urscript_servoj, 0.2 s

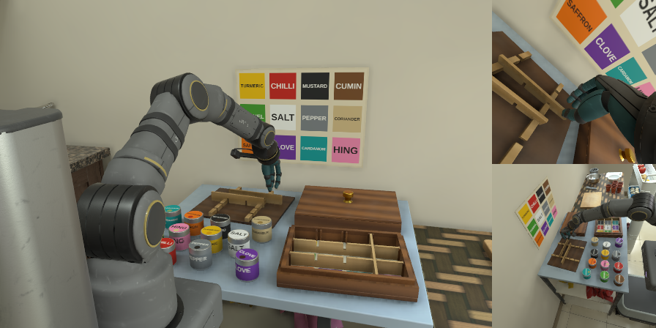R joints -5 52 -20 70 33 22 -21, 679 -66 66, 4 -1 -100, 99 -13 4, 13, tips 13 26 105, 18 52 105, 3 52 105. Torso joints 517. Base. Camera -365 -323 478, 91 29 -30, 29 -95 -3
servoj([-0.0818, 0.9132, -0.3415, 1.2184, 0.5730, 0.3921, -0.3690])
rq_move(213)
set_thumb([0.013, 0.026, 0.105])
set_index([0.018, 0.052, 0.105])
set_middle([0.003, 0.052, 0.105])
set_torso([0.517])
set_base([0.000, 0.000, 0.0000])

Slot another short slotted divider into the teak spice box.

servoj([-0.0582, 0.9380, -0.3062, 1.1844, 0.5811, 0.3883, -0.4022])
set_thumb([0.013, 0.027, 0.104])
